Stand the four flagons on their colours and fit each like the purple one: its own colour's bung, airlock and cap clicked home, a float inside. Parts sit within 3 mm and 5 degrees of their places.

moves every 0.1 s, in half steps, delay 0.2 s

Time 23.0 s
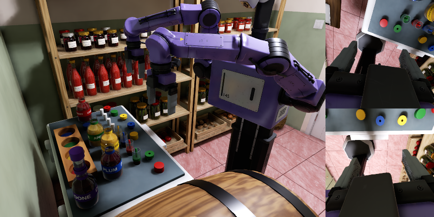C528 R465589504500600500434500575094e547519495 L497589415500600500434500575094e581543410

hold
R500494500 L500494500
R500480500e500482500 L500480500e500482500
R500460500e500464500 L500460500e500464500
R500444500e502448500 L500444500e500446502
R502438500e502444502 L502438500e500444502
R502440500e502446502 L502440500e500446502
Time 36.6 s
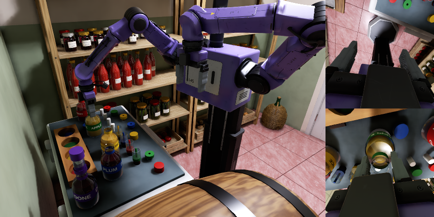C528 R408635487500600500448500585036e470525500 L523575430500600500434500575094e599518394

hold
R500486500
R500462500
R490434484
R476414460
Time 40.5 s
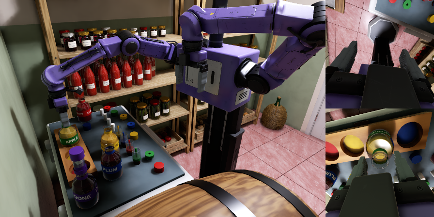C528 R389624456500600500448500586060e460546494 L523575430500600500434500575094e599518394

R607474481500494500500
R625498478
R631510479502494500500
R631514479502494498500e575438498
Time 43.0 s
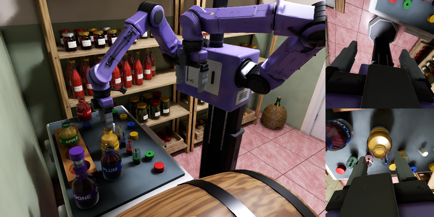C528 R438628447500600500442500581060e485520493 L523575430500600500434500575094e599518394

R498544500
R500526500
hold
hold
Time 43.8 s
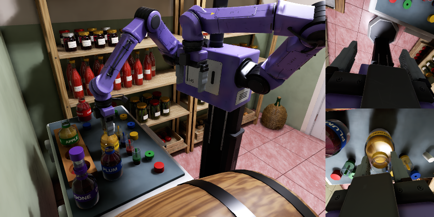C528 R438635447500600500441500581037e483524490 L523575430500600500434500575094e599518394

hold
R498498500
R498476500
R492450497500502500500
R464424488
R433416477498506502500
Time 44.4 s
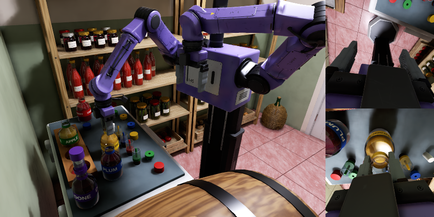C528 R438634447501600501441500581038e483523491 L523575429500600500434500575094e599518394

R398428467498506502500
R375452457498510502500
R364474453498508502500
R364490453500510502500
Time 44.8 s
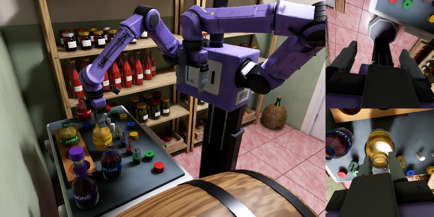C528 R427622443501600500443500582038e477526492 L523574430500600500434500575094e599518394

R389504461
R419516474500506502500
R458516487
R483508493498502502500
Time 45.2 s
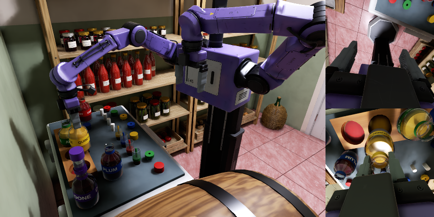C528 R405621436501600501447500585038e464545489 L522575429500600500434500575094e599518394

hold
hold
hold
hold
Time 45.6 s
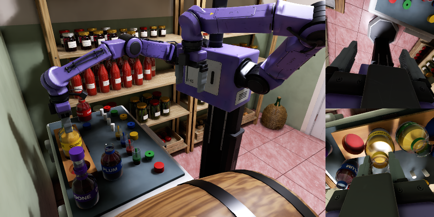C528 R401623435500600500448500586038e463550489 L523575429500600500434500575094e599518394

hold
R504492501
hold
hold
R504492503
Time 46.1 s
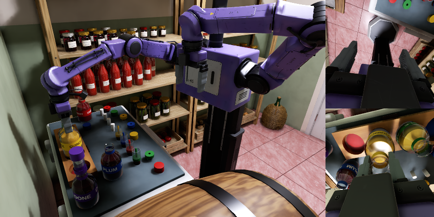C528 R401623435500600500448500586038e463550489 L523575429500600500434500575094e599518394

hold
hold
hold
R504506501
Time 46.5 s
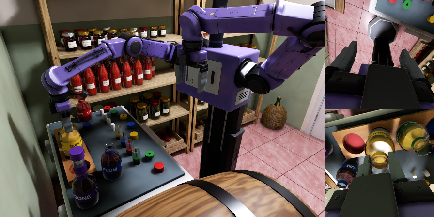C528 R401623435500600500448500586038e463549489 L523575429500600500434500575094e599518394

R504518503
R504536503
R502542502
R502538502
R502526500
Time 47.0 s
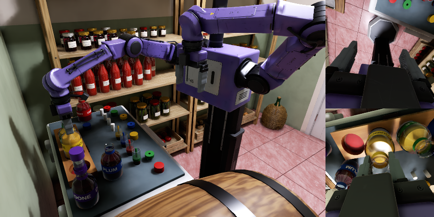C528 R402627435500600500448500586038e463551488 L523575429500600500434500575094e599518394

hold
hold
hold
hold
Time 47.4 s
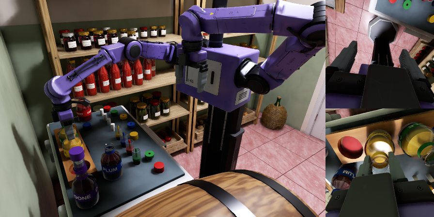C528 R401632435500600500448500586038e462553488 L523575429500600500434500575094e599518394

hold
R502500500500500500522
hold
hold
R502502502
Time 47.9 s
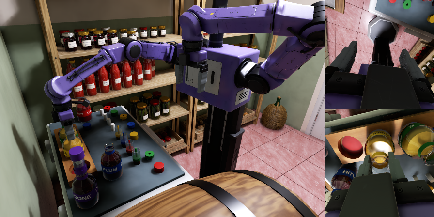C528 R401632435500600500448500586059e462553488 L523575429500600500434500575094e599518394

R500490502
R500468502
R502434498
R509402495
